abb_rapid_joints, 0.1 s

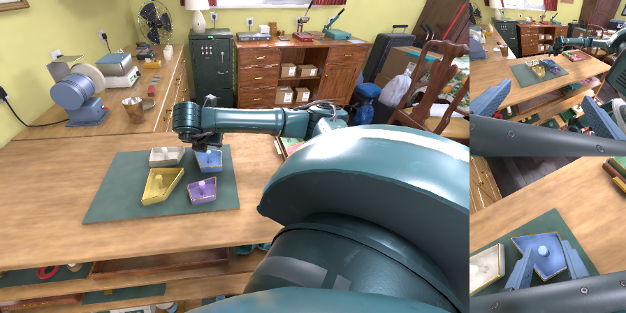R joints 50 66 -54 114 -144 104 99, 461 -435 107, 29 -57 -77, -89 -45 0, 42. L joints 22 59 24 111 -47 90 -43, 356 287 364, 19 -94 -28, -98 -16 -13, 110. Torso joints 393. Base. Head -52 40. Camera 81 -67 491, 47 -61 -64, -79 -61 0
T_ROB_R: MoveAbsJ [49.9,65.6,-53.9,113.9,-144.1,103.8,99.0], vmax, fine, tool0;
T_ROB_R: g_MoveTo 42.2;
T_ROB_L: MoveAbsJ [21.5,59.0,23.5,110.9,-47.5,89.8,-42.9], vmax, fine, tool0;
T_ROB_L: g_MoveTo 110.0;
Set_torso [393.3];
Set_base [0.0,0.0,0.0];
Set_head [-52.4,39.9];

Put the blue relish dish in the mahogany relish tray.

T_ROB_R: MoveAbsJ [51.0,63.2,-54.5,113.0,-145.1,103.4,96.8], vmax, fine, tool0;
T_ROB_L: MoveAbsJ [21.5,59.0,23.6,110.9,-47.5,89.7,-42.9], vmax, fine, tool0;
Set_head [-52.3,39.9];
